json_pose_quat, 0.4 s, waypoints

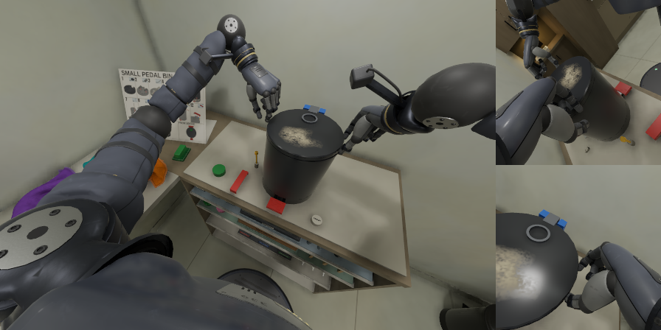R 505 -65 257, 2 23 -97, 100 -6 1, 28, tips 15 17 125, 15 76 126, 6 44 74, -10 40 66, -22 39 60. L 524 164 257, -1 -18 -98, 40 90 -17, 7, tips 15 -31 124, 15 -62 125, 6 -44 74, -10 -40 66, -22 -39 59. Base. Camera 119 32 546, 58 26 -77, 41 -91 0
{"right": {"position": [0.505, -0.065, 0.257], "rotation": [0.076, -0.723, -0.681, -0.086], "gripper": 0.028, "thumb": [0.015, 0.017, 0.125], "index": [0.015, 0.076, 0.126], "middle": [0.006, 0.044, 0.074], "ring": [-0.010, 0.040, 0.066], "little": [-0.022, 0.039, 0.060]}, "left": {"position": [0.524, 0.164, 0.257], "rotation": [0.013, 0.202, 0.975, -0.088], "gripper": 0.007, "thumb": [0.015, -0.031, 0.124], "index": [0.015, -0.062, 0.125], "middle": [0.006, -0.044, 0.074], "ring": [-0.010, -0.040, 0.066], "little": [-0.022, -0.039, 0.059]}, "base": [0.000, 0.000, 0.000]}

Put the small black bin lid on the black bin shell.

{"right": {"position": [0.504, -0.063, 0.251], "rotation": [0.079, -0.723, -0.681, -0.083], "gripper": 0.013, "thumb": [0.026, 0.019, 0.124], "index": [0.017, 0.074, 0.125], "middle": [0.006, 0.043, 0.075], "ring": [-0.010, 0.041, 0.066], "little": [-0.021, 0.039, 0.060]}, "left": {"position": [0.523, 0.159, 0.257], "rotation": [0.015, 0.204, 0.974, -0.095], "gripper": 0.022, "index": [0.010, -0.093, 0.126], "middle": [0.007, -0.043, 0.074], "ring": [-0.010, -0.041, 0.065]}, "base": [0.000, 0.000, 0.001]}
